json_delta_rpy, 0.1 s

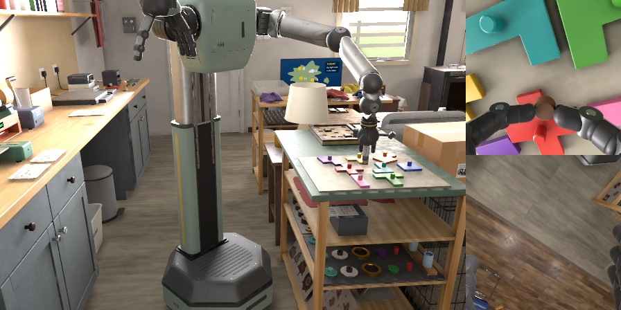R 430 -507 1294, 0 0 -100, 0 100 0, 126, tips 0 -75 145, 23 74 147, 0 74 147, -23 74 147. L 599 266 836, -5 13 -99, 43 -89 -14, 15, tips 0 18 129, 23 -92 137, 0 -15 130, -23 -92 137. Base. Camera 1276 -1068 1365, -69 64 -33, 69 73 -2

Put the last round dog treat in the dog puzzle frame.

{"left": {"position": {"x": -15.5, "y": 19.5, "z": 4.0}, "rotation": {"roll": 0.0, "pitch": -0.1, "yaw": 1.9}, "grip": 0.01}}
